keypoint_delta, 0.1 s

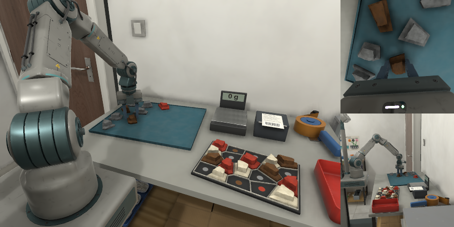R -190 424 869, 0 100 0, 97 0 23, 43. Base. Camera 455, 0 43 90, 100 1 0

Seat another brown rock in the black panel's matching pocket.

R500500500539500509461500491 B500500500
